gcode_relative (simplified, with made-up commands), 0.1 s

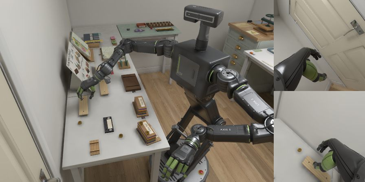R 617 -315 140, 25 -4 -97, 96 -12 26, 43, tips 15 18 125, 24 76 126, 6 76 125, -10 40 65, -21 39 59. L 527 384 180, 64 22 -74, -70 -24 -68, 60, tips 15 -9 125, 24 -84 126, 7 -84 125, -9 -41 66, -21 -39 60. Base. Camera 877 691 927, -43 -68 -60, -85 53 1

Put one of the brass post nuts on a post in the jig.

T1 G91 G1 X12.4 Y8.5 Z-4.7 A0.5 B3.6 C1.3 S38.4
T1 M100 (thumb) 0.0 -1.1 0.0
T1 M100 (index) 0.0 2.0 0.0
T1 M100 (middle) 0.0 1.6 0.0
T2 G91 G1 X0.0 Y0.3 Z-0.1 A0.0 B0.0 C0.0 S59.9
